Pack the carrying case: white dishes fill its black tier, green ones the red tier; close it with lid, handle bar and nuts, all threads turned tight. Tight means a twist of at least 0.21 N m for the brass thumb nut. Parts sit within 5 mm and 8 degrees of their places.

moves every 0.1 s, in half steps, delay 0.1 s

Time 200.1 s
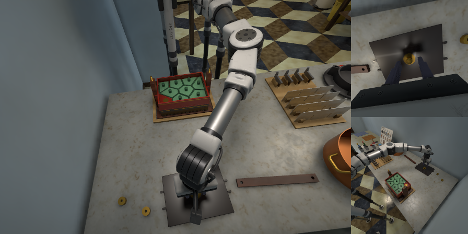C555 R504644270502600490402500481044e543571356

R500534508
R500530504
R500524502
R500518500
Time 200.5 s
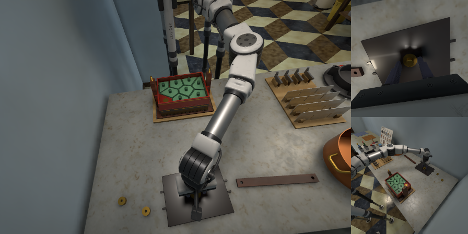C555 R505651272501600490402500481044e545574356

R500510500
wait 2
R500500500500500500460
R500500500500500500460
R500500500500500500460
hold
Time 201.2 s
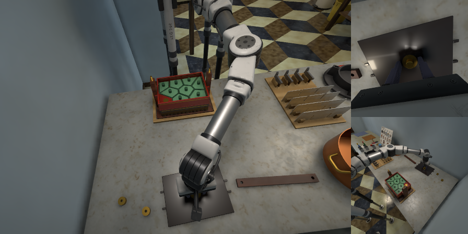C555 R505653272501600490402500481044e544576356

R500500500500500500460
hold
hold
hold
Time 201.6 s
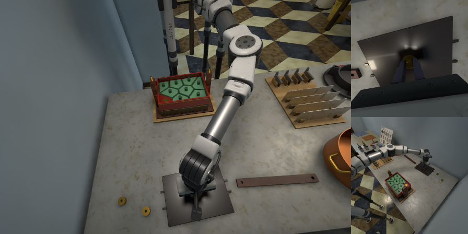C555 R505653272501600490402500481019e544576356

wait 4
R500476500
R500450500
R500420500
R500402502
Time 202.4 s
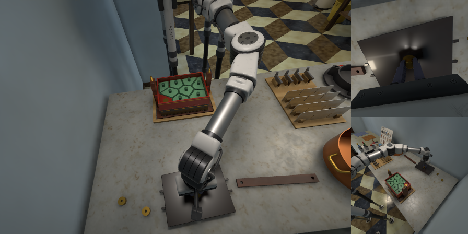C555 R505646272502600490402500481019e545573356

R502388502
R500384500
R500388500
R500396500
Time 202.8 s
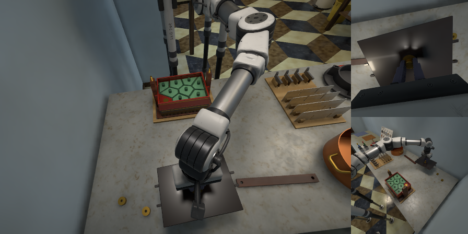C555 R505623272501600490402499481019e548562357

R500412500
R500428500
R500444502
R500456500
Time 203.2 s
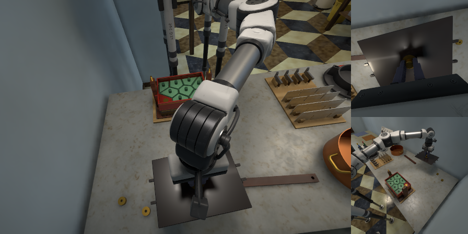C555 R505605272501600490402499481019e546553358

R500474500
hold
hold
hold
hold
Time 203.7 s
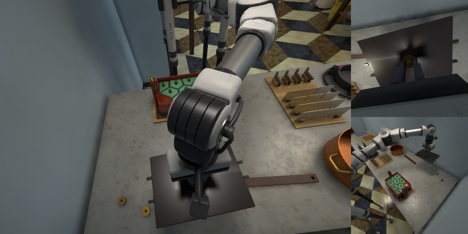C555 R505601272501600490402499481019e545550358

B499500501
B499500511
B499500526
B500500537
B500500535
